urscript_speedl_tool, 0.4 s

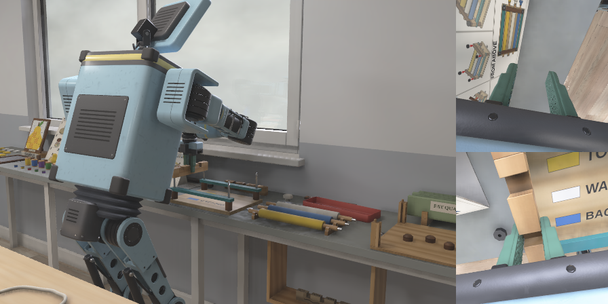R -163 389 1946, -1 100 0, 81 0 -59, 24. L -361 342 2066, 0 100 0, -59 0 -81, 40. Base. Camera 1274, 0 16 99, 100 -1 0

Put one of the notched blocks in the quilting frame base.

speedl(in_tool([0.003, -0.001, 0.080, 0.00, 0.00, -0.02]), a=5) # right
rq_move(255) # right
speedl(in_tool([0.000, 0.000, 0.000, 0.00, 0.00, 0.00]), a=5) # left
rq_move(162) # left
set_base([0.000, 0.000, 0.000])
